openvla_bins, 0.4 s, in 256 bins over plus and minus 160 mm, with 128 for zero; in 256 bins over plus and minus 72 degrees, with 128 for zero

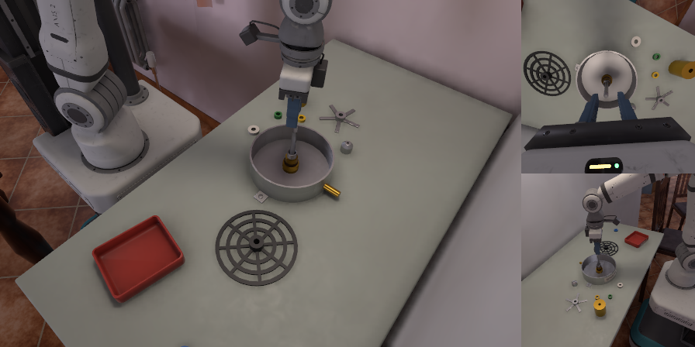R 63 -113 656, -1 62 78, 22 -76 61, 34. Camera 604, 1 -62 -79

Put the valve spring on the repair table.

131 157 157 128 128 128 80
